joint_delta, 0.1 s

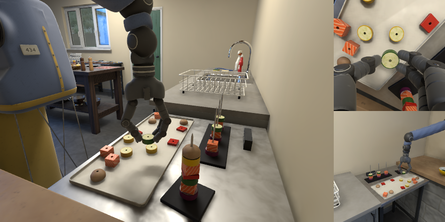R joints 114 38 -120 109 -71 11 131, 742 -221 94, 3 -1 -100, 88 47 2, 30, tips 0 -27 176, 15 26 178, -15 25 178. Torso joints 657. Camera 917 -664 340, -24 91 -34, 97 25 1

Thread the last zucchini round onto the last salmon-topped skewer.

R519466498438495550348485t500505499i500497499m500496499
